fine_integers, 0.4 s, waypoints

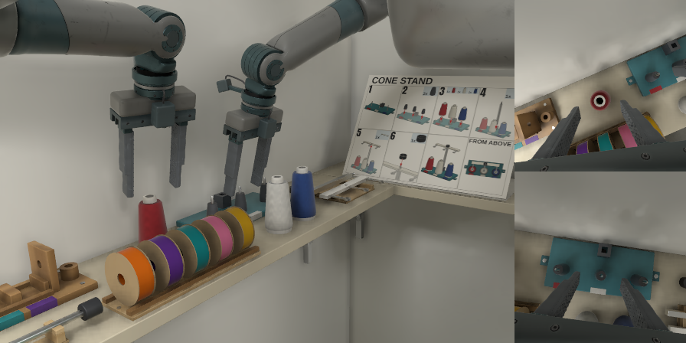R 633 -73 76, 26 5 -96, 20 -98 0, 76. L 577 165 137, 26 -2 -97, -6 -100 0, 76. Base. Camera -198 538 365, 76 -60 -25, -62 -78 -4
63349,-7288,7610,-30749,-3152,-4168,7611,57688,16463,13702,31049,-928,4122,7559,0,0,0

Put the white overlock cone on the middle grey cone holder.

51230,-8318,14131,-30772,-3158,-4107,7611,57658,16476,13705,31057,-929,4129,7559,-1,-10,1
